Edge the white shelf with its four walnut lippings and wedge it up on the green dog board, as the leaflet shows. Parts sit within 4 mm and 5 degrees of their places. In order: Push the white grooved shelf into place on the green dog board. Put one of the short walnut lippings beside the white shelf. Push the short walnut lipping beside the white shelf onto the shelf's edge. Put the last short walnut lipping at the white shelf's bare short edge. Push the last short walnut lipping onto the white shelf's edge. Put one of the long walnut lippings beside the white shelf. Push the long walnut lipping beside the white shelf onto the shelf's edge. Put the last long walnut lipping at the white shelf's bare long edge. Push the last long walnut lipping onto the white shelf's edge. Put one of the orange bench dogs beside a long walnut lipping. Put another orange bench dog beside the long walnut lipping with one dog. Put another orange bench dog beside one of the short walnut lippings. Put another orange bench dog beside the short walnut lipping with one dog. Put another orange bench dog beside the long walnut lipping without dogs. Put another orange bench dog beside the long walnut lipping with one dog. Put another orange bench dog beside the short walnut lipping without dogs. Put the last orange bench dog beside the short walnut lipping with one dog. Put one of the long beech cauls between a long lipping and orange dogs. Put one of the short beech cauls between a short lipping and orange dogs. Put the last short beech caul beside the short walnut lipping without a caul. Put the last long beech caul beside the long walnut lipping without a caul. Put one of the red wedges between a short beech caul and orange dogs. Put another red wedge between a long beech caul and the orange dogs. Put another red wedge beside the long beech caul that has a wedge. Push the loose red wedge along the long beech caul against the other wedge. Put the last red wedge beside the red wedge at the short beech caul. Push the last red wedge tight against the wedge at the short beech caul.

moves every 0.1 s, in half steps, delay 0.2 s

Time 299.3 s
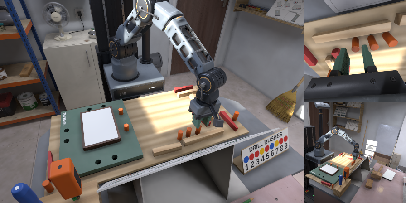C539 R550624368500600499407500464030e502532425

R500534502502502500500
R498524500500502500483
R498514500500500500500
hold
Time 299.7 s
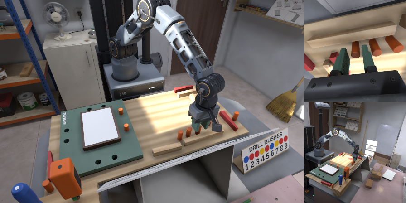C539 R550630368500600500406500465030e503534424

R500502500
hold
hold
R500480500
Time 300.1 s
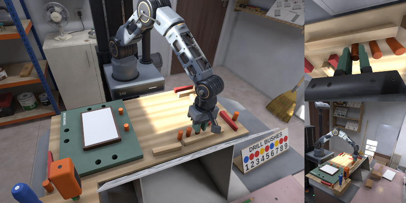C539 R550631368500600500406500465018e503534423

R496458499500500500494
R481436493
R461426484
R427434469
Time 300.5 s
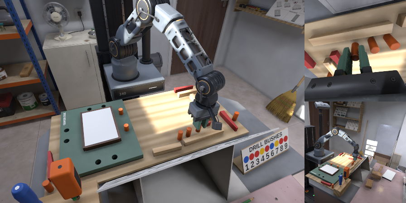C539 R548623368500600500406500465018e501531425

R397452459
R379476450
R375490449
R375498449
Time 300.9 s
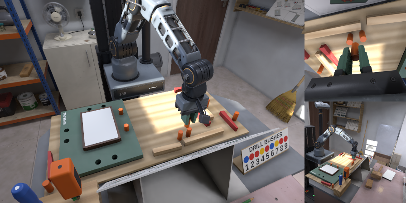C539 R529613360500600500406500465018e490525426

R375500449
R375500449
R375502449
R375506449
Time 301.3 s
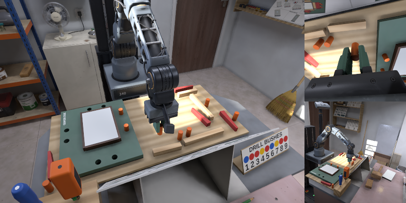C539 R503612349500600500406500465018e479524423

R379512450
R392522456
R411534463
R444540475
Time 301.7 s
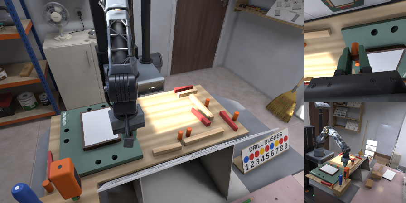C539 R478615340500600500406500465018e470527416

R472538487
R492522498
R500508500
hold
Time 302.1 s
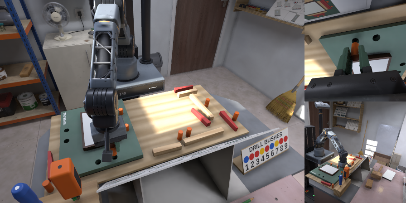C539 R470621337500600500406500465018e467531412

hold
R500510500
R500518500
R500520500
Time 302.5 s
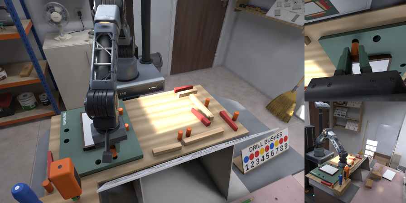C539 R470622336500600500406500465018e467532412

R500516500
R500518500
R500520500
R500520500
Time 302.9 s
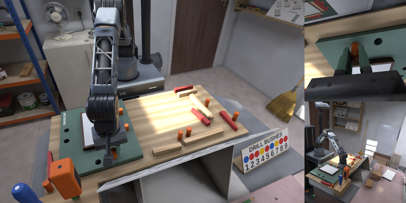C539 R470626336500600500406500465018e467533411

R500516500500500500514
R500510500500500500506
R500504500
hold
